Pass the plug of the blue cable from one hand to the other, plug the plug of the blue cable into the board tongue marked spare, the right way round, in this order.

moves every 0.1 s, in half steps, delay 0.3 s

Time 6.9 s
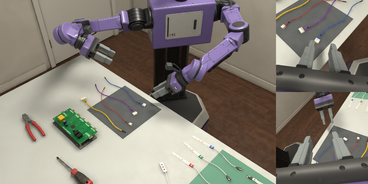C541 R465676504586550488486501401045e418683587 L507717490422562508518510598032e607677548

hold
hold
hold
hold
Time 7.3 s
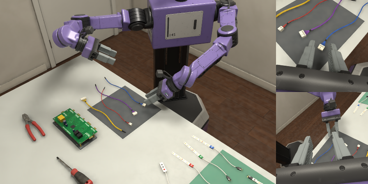C541 R468674501587549497497500400045e420675582 L499724489422562505515511598032e597682549

L493510500500498500497
L486520499
L479524501
L480520500
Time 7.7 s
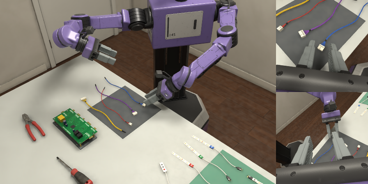C541 R468674501587549497497500400045e420675582 L499724489422563505514511598032e597682549

L484514501
L489510501500500500470
L495506509
L501506516
